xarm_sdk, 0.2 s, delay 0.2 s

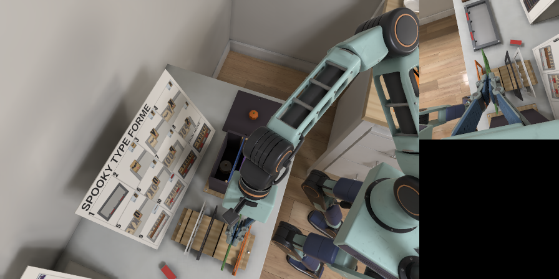R 340 328 174, -11 46 -88, 97 23 0, 2. Base. Camera 343 408 892, 24 -32 -91, -82 -58 -1
arm.set_servo_cartesian([339.5, 327.7, 174.5, -179.8, -28.2, 103.3])
arm.set_gripper_position(10)
base.move(0.0, 0.0, 0.0)

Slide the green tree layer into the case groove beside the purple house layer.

arm.set_servo_cartesian([347.8, 302.0, 258.4, -179.5, -27.9, 103.6])
arm.set_gripper_position(0)
base.move(-0.2, 0.0, 0.0)
